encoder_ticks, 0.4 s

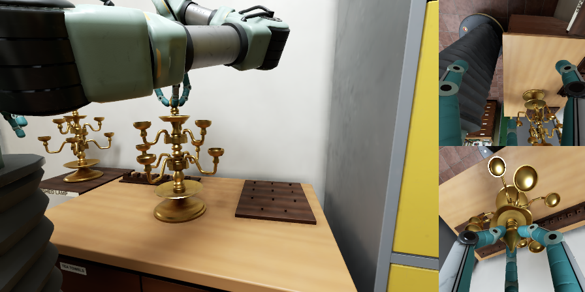R joints 113 65 -80 110 -133 153 160, 389 -360 1220, 0 0 -100, 99 11 0, 22, tips 0 -19 146, 16 10 146, -17 9 146. L joints 89 30 -64 106 -117 125 40, 429 72 1153, -14 -28 -95, 99 4 -15, 142, tips 0 82 147, 71 -41 147, -71 -41 147. Torso joints 430. Base. Camera -209 -340 1198, 96 -23 -18, -24 -97 -2
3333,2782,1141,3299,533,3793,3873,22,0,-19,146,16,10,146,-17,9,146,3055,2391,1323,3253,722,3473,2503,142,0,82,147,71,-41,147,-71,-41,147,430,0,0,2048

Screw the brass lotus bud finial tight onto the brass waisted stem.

3359,2783,1104,3297,569,3756,3686,29,0,-23,147,20,12,146,-20,11,146,3055,2391,1323,3253,722,3473,2503,142,0,82,147,71,-41,147,-71,-41,147,430,0,0,2048
